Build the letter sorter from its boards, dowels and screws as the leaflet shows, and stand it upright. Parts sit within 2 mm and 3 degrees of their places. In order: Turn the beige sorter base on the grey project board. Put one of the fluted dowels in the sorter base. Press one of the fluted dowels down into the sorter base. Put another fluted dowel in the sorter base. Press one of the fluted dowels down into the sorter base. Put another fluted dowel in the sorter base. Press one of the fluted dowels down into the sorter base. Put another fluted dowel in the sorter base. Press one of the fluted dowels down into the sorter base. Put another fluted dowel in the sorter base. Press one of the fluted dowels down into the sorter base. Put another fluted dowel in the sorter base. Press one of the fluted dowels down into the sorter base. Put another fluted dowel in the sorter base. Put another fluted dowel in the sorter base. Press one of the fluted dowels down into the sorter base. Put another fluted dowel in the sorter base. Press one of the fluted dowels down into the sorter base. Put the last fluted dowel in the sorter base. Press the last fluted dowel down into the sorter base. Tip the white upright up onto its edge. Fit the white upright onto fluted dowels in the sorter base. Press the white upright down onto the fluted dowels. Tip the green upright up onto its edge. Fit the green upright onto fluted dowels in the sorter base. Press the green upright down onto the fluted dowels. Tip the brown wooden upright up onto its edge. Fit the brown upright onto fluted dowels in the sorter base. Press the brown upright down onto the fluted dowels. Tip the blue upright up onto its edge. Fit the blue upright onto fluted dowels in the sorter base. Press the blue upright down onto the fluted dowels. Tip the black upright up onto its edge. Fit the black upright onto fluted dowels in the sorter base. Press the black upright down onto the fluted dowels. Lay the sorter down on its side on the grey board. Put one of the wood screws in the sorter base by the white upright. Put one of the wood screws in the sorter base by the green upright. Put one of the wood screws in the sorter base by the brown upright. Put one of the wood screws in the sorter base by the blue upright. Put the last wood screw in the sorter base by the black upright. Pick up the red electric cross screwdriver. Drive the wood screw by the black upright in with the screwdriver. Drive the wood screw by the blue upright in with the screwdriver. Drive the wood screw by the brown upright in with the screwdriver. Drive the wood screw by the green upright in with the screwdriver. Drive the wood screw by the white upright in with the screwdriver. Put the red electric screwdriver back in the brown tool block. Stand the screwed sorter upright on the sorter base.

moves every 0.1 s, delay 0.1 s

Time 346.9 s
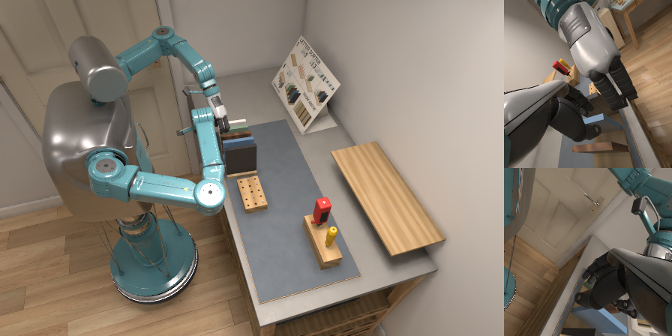C551 R446747490500600500480500598030t515524624i521569625m504569626e465717398 L462747504501600500442501582030t515475624i521431626m504431625e407698581

hold
hold
hold
L500500500
hold
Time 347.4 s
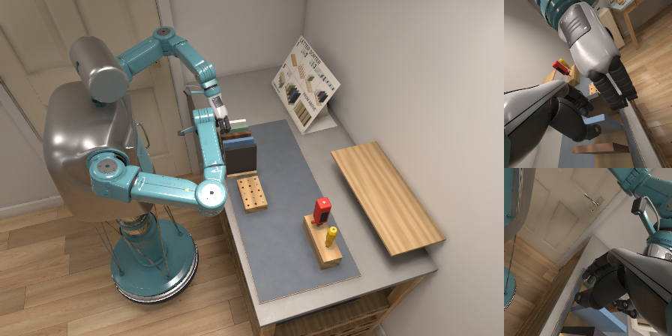C551 R447747490500600500480500598030t515524624i521569625m504569626e465717398 L463747503500600500442500582030t515475624i521431626m504431625e407698581

hold
hold
R500502499501500497500t500497500i500503500m500503500 L498502503501501498500t501503500i500497500m500497500
R501505498501500494500 L496506507502502494500
R502510497502500490500 L493510512504503490500t500503500
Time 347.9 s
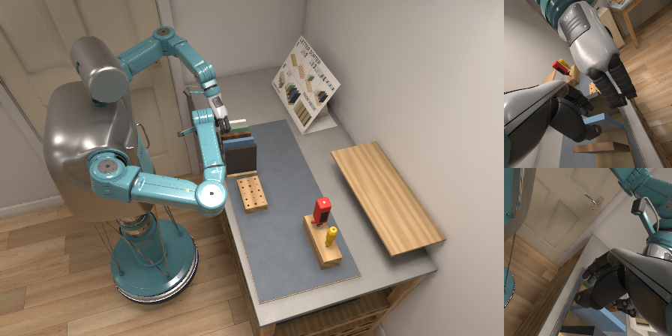C551 R448748489503600501480500598033t515523624i521571625m504571626e465717397 L463748504503600501443501582032t515477624i521429626m504429625e407699582

R503514497503500486500i500501500 L490513516506505487500
R503516496503500483500 L489516518507506485500
R504517495503500482500 L488518520507506484500
R504518495504500482500 L488518521507506483500
R503518496504500482500 L487518520508506483500
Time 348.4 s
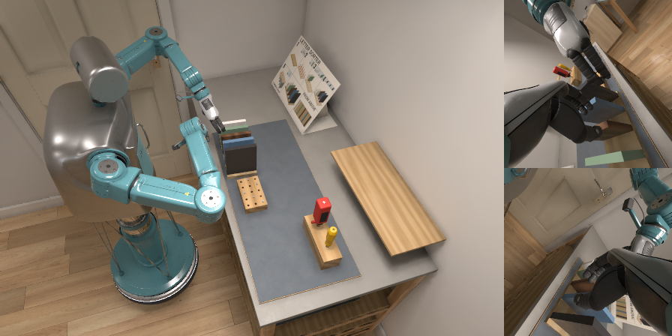C551 R450756488530595506480500598036t515522624i521572625m504572626e464720394 L459756514529595510452505587036t515479624i521428626m504428625e396703589

R503518495503500482500 L488518520508506483500
R504518495503500482500 L488518520507506483500
R505518495504500481500 L488518521507506484500
R504518496504500481500 L488518521508506483500
R504519495504501482500 L489519521508506483500
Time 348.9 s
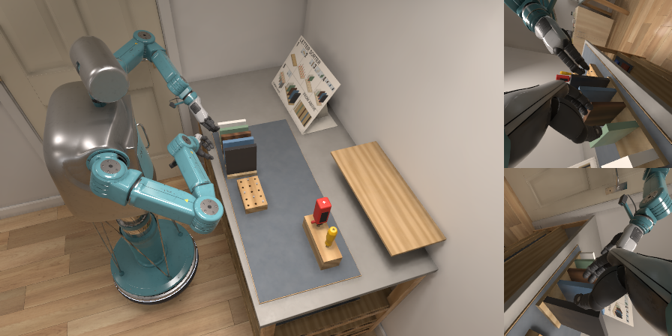C551 R453765485559580512480500598036t515522624i521572625m504572626e460729391 L454764525558580517464507593036t515479624i521428626m504428625e378710595

R505519495504501482500 L489519521508506483500
R505518496504500482500e488519493 L490518521508506483500
R504518496503500482500e488518494 L490517520507506484500
R505517497503500484500e488517494 L491517518506505485500
R506515497503500486500e489515494 L493516517506505487500
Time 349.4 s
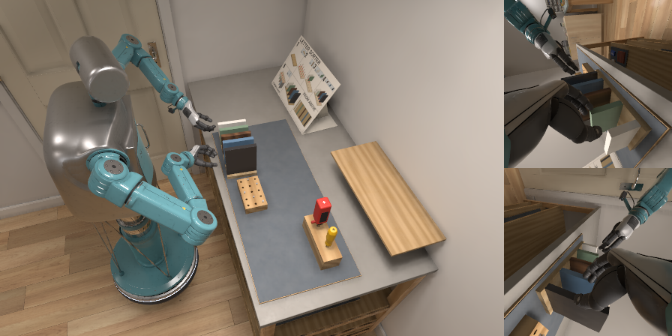C551 R457774483581556516481500598036t515522624i521572625m504572626e454740387 L449773536581556519475504597036t515479624i521428626m504428625e360716597

R508513498502500489500 L497514514506504490500
R510512499501500492500 L503513511504503492500
R511509500501500495500 L507510507502502495500
R509506501 L507507504
R505503501 L505503502
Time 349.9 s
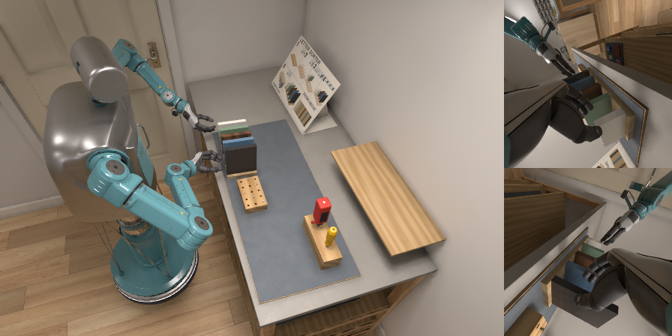C551 R462779483589542517481500598036t515522624i521572625m504572626e450745385 L450779542589543517481500598036t515479624i521428626m504428625e354721595

R502501501
hold
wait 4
R500499500 L500499500
hold
R500499500
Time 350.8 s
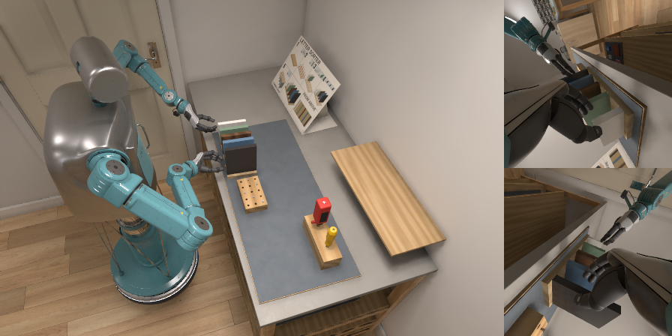C551 R462779483589542517481500598036t515522624i521572625m504572626e450745384 L451779542589542517481500598036t515479624i521428626m504428625e354722595

hold
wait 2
R503502500 L503501500
R507503501 L507503501
R511505502 L511505502
R514507503 L514507503
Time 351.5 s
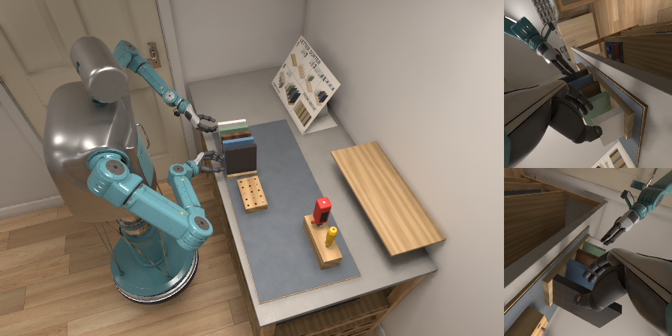C551 R464780483589542517481500598036t515522624i521572625m504572626e450745384 L452780542589542517481500598036t515479624i521428626m504428625e355723595

R515508503 L515507503
R515507503 L514507503
R512506502 L511506502
R508504502 L508504502
R504502501 L505501501
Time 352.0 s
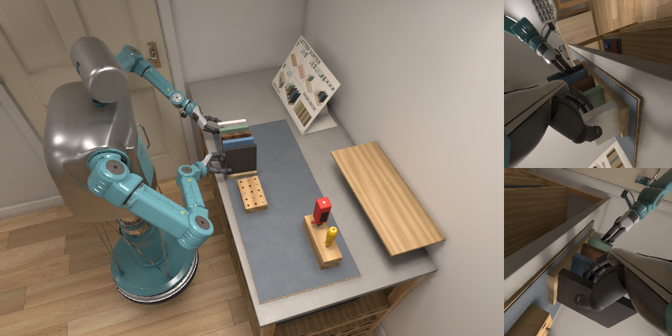C551 R471783485589542517481500598036t515522624i521572625m504572626e451744385 L459783543589543517481500598036t515479624i521428626m504428625e359728594

L502501500
Lm500498501
Rt500503500i500497500m500497500 Lt500497500i500504500m500501501
Rt500506500i500495500m500494500 Lt500495501i500506500m500504501
Ri500495500 Lt500495500i500506500m500505500
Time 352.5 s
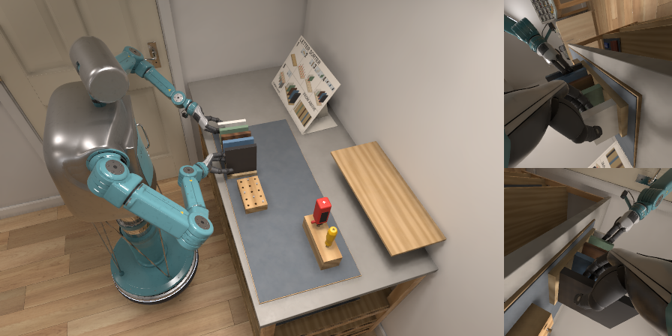C551 R472784485589542518481500598034t515522624i521571625m505571626e451744385 L460784544589542517481500598034t515478624i521429626m504430625e360729593

Rt500505500i500494500m500494500 Lt500495500i500506500m500506500
Rt500504500i500494500m500494500 Lt500495500i500506500m500506500
Rt500504500i500494500m500494500 Lt500495500i500506500m500506500
Rt500504500i500494500m500494500 Lt500495500i500506500m500506500
Rt500505500i500496500m500500499 Lt500495500i500505500m500505500
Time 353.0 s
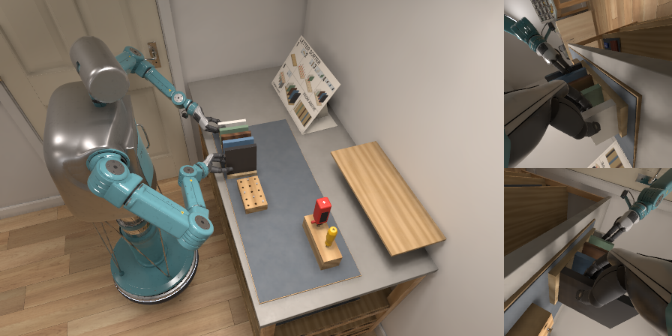C551 R472784485589542517481500598017t515530624i521562626m505562626e451744385 L460784544589542517481500598017t515470625i521439626m504438626e360729593

Rt500505500i500500499 Lt500495500i500501499m500501499
Rt500501500i500497499m500497499 Lt500495498i500505498m500503498
Rt501507497i499491497m500493498 Lt501488496i499511496m500506497
Rt502515494i499485495m500490497 Lt502481493i499516494m500509496
Rt502520492i499483494m500490496 Lt502480493i499516494m501509496
Ri499485495
Rt502519493
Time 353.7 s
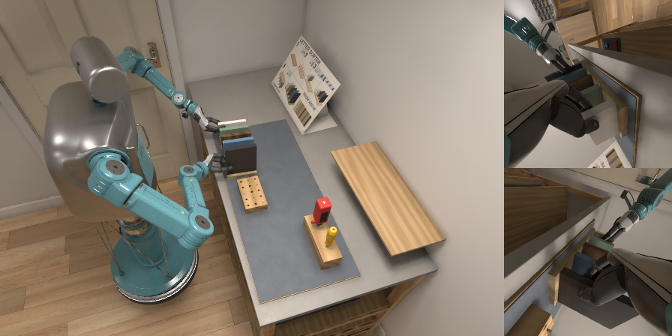C551 R472784485589542518481500598011t515534624i521559625m504560626e451744385 L460784544589542517481500598011t515466624i521441626m504441626e360729593

hold
Ri500485494
hold
hold
hold
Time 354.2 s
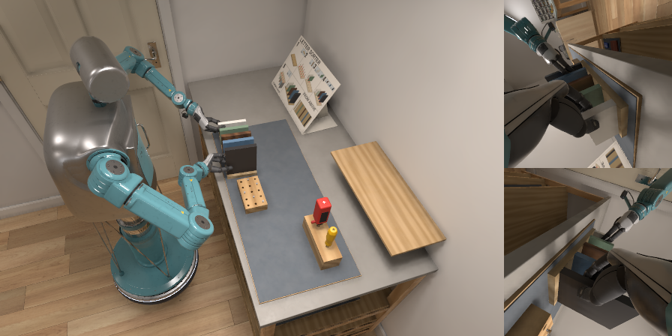C551 R472784485589542518481500598010t515534624i522559626m504560626e451744385 L461784544589542517481500598011t515466624i521441626m505441626e360729593

hold
R504501498499500500500e503494500 L503500500
R509501498499499500500 L506500500501499500500
R518501498500498500500 L512500500501497499500
R525501498500498500500 L518500500500496499500
